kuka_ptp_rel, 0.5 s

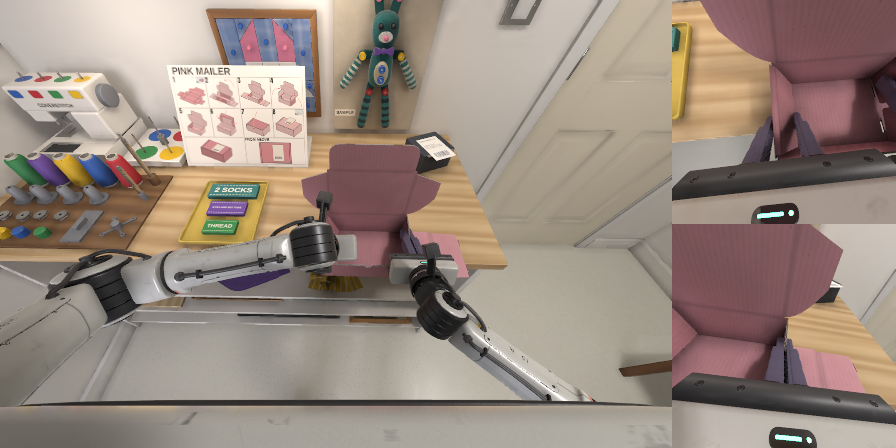R joints 2 32 -43 116 -34 -56 69, 511 -182 37, 91 -3 -41, -3 -100 0, 3. L joints 50 20 -78 109 24 -91 82, 464 18 33, 50 -5 -86, 1 -100 7, 36. Torso joints 389. Base. Head 0 52. Camera 145 0 551, 61 0 -79, 0 -100 0

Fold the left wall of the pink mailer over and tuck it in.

R: PTP_REL {A1 -0.01, A2 0.03, A3 0.03, A4 -0.06, A5 0.01, A6 0.08, A7 0.07}
R: GRIP(0.0)
L: PTP_REL {A1 0.87, A2 -0.26, A3 -0.34, A4 -0.99, A5 0.45, A6 -0.72, A7 -1.63}
L: GRIP(25.7)
